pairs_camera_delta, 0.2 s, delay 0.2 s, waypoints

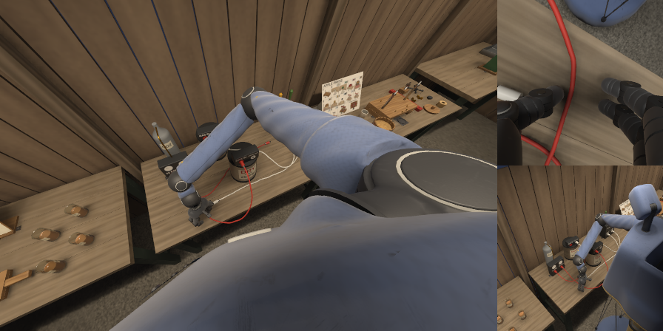R -250 279 933, 0 53 85, -62 66 -42, 46, tips 0 -32 177, 15 36 180, -15 35 180. Base. Head -26 58. Camera 970, 0 -53 -85

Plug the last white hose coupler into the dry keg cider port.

position x=+0 y=-21 z=-34 rotation rx=+0.0 ry=+0.1 rz=+0.0 grip=-5 thumb thumb_x=+0 thumb_y=+0 thumb_z=-1 index index_x=+0 index_y=-5 index_z=-2 middle middle_x=+0 middle_y=-4 middle_z=-2 | base forward=+0 left=+0 turn_left=+0.0 | head pan=+0.1 tilt=+0.0
